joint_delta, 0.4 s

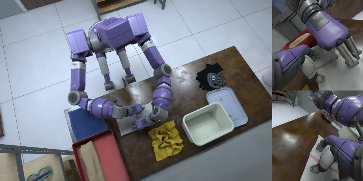R joints 104 25 -63 87 92 -74 -38, 535 20 23, -1 2 -100, -4 100 2, 62, tips 15 8 124, 24 85 125, 6 85 125, -10 40 66. L joints 107 17 -55 57 90 -81 -55, 632 24 23, -1 -2 -100, -4 100 -2, 62, tips 15 -9 124, 24 -85 125, 7 -85 125, -10 -40 66. Torso joints 265. Base. Camera 817 -68 1200, -33 11 -94, 33 95 0

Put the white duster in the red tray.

R500500494497501507496500t500501500i500500500m500500500r500500500 L496500500499499504496500t500500500i500500500m500500500r500500500 B500500500
